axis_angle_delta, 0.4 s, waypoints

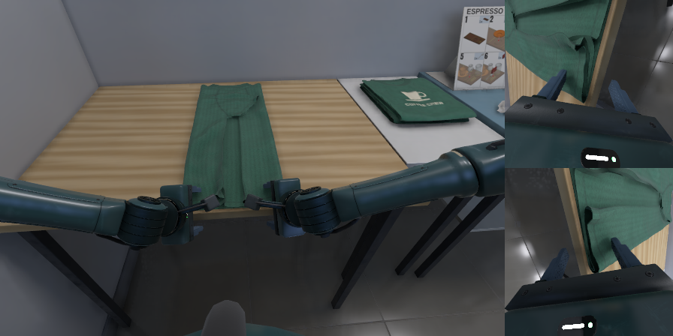R 490 -84 0, 67 23 -71, 72 3 69, 79. L 492 90 0, 66 -23 -72, -73 1 -68, 79. Base. Head -5 42. Camera 113 -7 463, 74 -7 -67, -9 -100 0

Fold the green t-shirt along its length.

right position: 0.0 0.0 -0.7; rotation: 0.71 0.66 -0.26 0.1
left position: 0.2 0.1 -0.9; rotation: 0.35 0.31 0.88 0.1
